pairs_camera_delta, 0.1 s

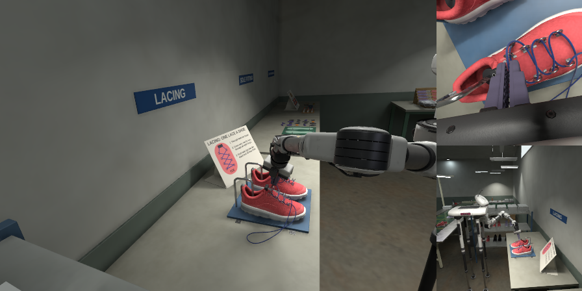R 244 158 955, 3 73 68, 79 39 -46, 4. Base. Camera 639, -9 -94 -32

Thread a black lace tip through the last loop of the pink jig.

position x=-1 y=+10 z=+0 rotation rx=+2.7 ry=-9.7 rz=-3.3 grip=-4 | base forward=+0 left=+0 turn_left=+0.0
